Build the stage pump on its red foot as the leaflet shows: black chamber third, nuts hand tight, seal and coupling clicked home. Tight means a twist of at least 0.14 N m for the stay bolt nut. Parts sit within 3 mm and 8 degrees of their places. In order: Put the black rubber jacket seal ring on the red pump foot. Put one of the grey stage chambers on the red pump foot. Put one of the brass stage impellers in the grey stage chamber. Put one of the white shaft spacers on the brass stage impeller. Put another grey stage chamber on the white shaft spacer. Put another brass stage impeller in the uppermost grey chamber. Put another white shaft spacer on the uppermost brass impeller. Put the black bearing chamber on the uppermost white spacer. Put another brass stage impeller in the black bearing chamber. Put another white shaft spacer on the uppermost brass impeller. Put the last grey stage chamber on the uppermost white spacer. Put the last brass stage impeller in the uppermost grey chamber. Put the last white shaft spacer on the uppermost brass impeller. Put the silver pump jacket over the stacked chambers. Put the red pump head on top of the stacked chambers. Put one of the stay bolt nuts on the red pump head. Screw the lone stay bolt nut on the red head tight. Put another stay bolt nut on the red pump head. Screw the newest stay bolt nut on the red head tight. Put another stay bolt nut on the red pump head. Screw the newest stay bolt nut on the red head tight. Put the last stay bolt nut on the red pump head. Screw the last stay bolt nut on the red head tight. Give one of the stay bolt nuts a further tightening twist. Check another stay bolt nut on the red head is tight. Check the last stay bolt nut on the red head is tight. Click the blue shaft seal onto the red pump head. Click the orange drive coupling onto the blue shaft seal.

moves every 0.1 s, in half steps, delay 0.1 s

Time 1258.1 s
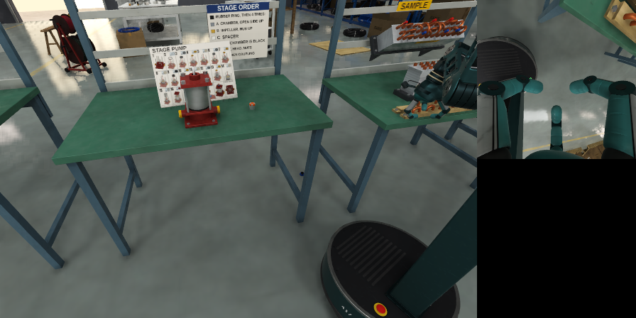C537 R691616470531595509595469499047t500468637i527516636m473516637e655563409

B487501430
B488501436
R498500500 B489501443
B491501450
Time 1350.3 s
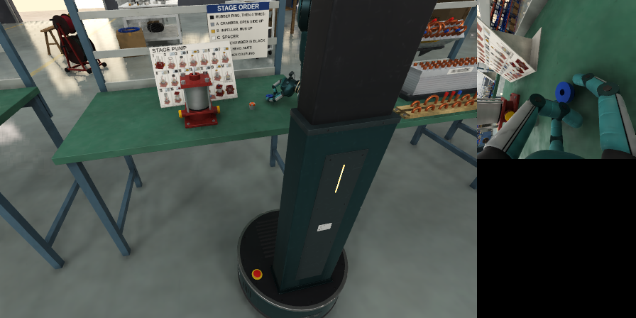C537 R541625561425547546540588475052t500529606i535520655m471517653e568591472

hold
hold
hold
hold
R500490500
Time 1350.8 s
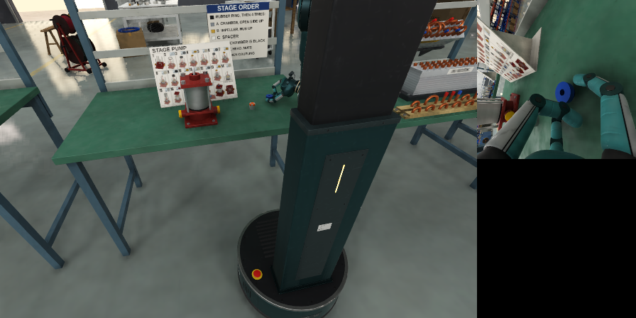C537 R541625561425547546540588475057t500529606i535520653m465520653e568591472

R500478500
R498470502495500493500
R496466501489500482500
R491466502480498466500
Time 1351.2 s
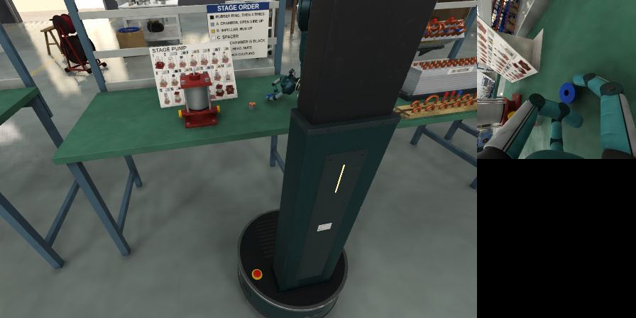C537 R541621561426549546542587474057t500529606i535520653m465520653e568592470

R491468504472498454500
R488470508469500447500
R490472508471502450500
R493478507475502459500
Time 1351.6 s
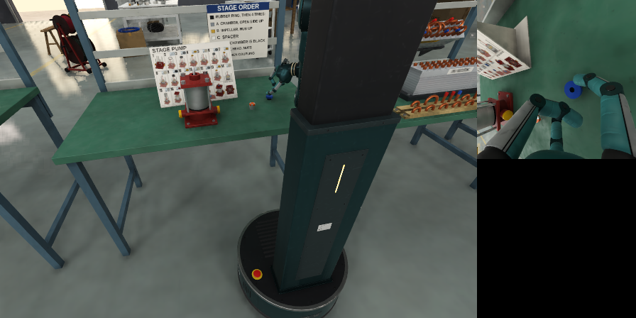C537 R540615561445576533565565461057t500529606i535520653m465520653e565591472

R495484503483502470500
R498492502491500484500
hold
hold
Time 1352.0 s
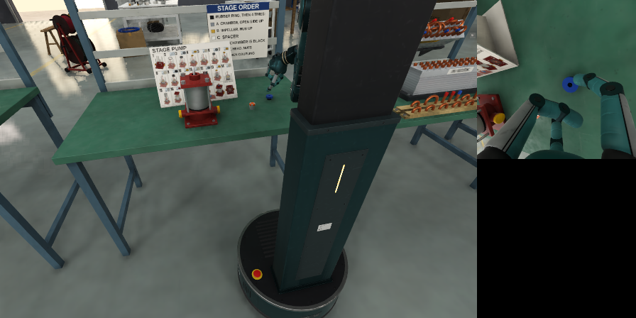C537 R539612562464591523577543453057t500529606i535520653m465520653e562588479

hold
Rt500500501
Rt500491517i506503501m494503501
Rt500461543i518510503m482510503
Rt500419547i530517501m470517501
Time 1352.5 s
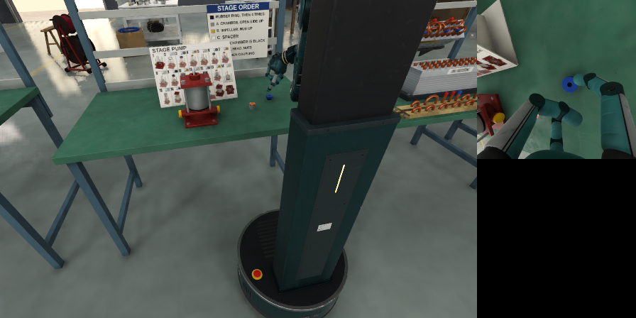C537 R539612562464591522577542453057t500527611i536521653m464521653e562588479

Rt500404526i530518498m469518498
Rt500436505i520512496
Rt500464493
hold
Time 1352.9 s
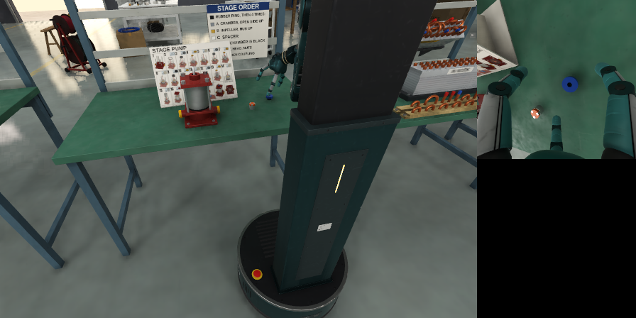C537 R539612562464591522577542453138t500430657i569540654m430540654e562588479

hold
hold
hold
R500498500499498496500t500506500i497498500m502499499
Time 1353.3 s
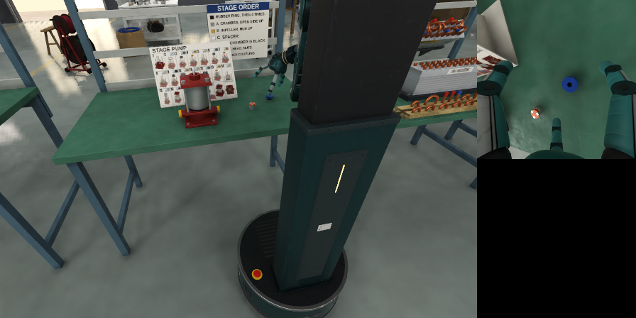C537 R539612562464591522577542453148t500415652i572542652m427542653e562588479

R500498502498494489500t500512500i492495500m507496499
R502506502494484477500t500513500i489494500m510494499
R504518503488478465500t500510500i490494500m510494500
R504526501482474458500t500506500i490494500m511494500
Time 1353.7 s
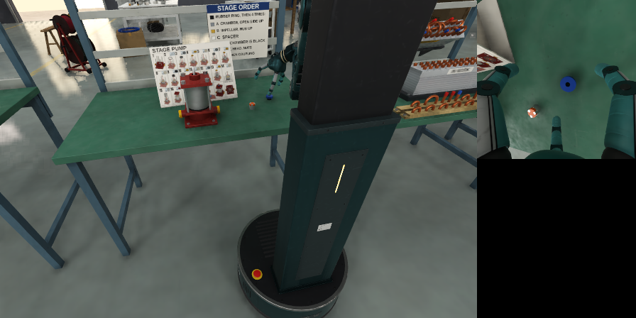C537 R539612562471594519583534456132t500427652i564537653m435538652e561586482

R505528497478472455500t500504500i490494500m511494500
R503524496482478466500t500504500i490494500m511494500
R501518496489488482500t500506500i490494500m511494500
Rt500508500i490494500m511494500
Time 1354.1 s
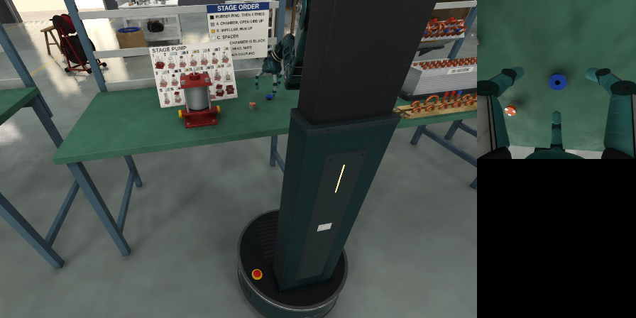C537 R541618561497600502595504470107t500434652i552530652m448530652e557579491

Rt500509500i490494500m511494500
Rt500509500i490494495m510494495
R500500500t500509500i490494491m510494490
Rt500508500i489494486m511494485
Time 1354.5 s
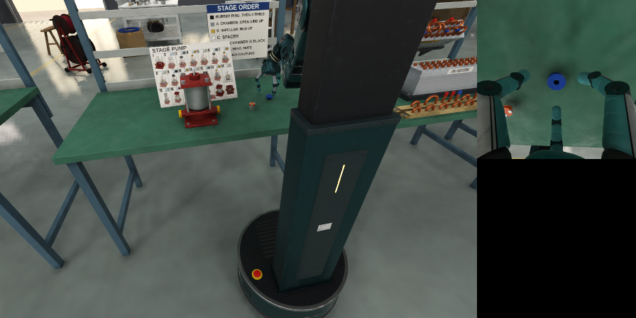C537 R541619561500600500596500472080t500445652i539523651m462522651e556579492

Rt500511496i496498493m504498493
Rt500512491i497498493m503498494
Rt500511489i498499497
Rt500509490i499499499m501499499
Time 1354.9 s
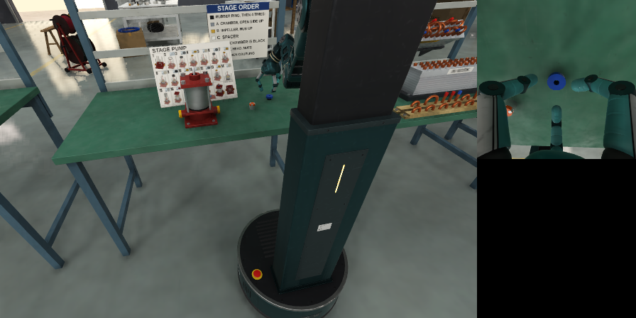C537 R541619561500600500596501472056t500459648i530517639m471517639e556579492

Rt500506499i495497498m505497498
Rt500496504i499500499m500500499
Rt500499500m499500500
Rt500502494i502501500
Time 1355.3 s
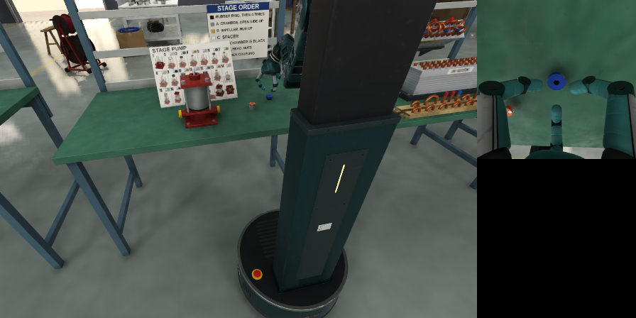C537 R541619561499600500596501472045t500466643i526515636m475515636e556579492

Rt500503494
hold
Rt500500499
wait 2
R500512500
R500524502
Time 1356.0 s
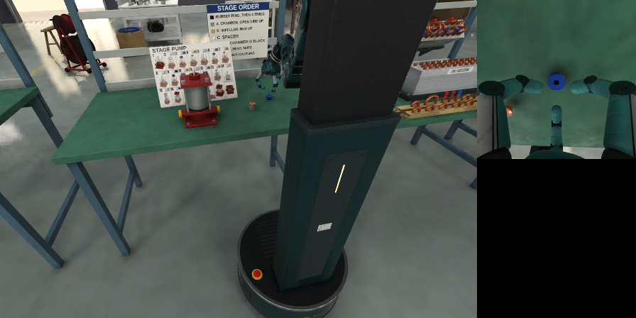C537 R541619561499600500596501472047t500468637i528516636m473516637e556579492

R500538500
R500542500
R500538500
R500524500
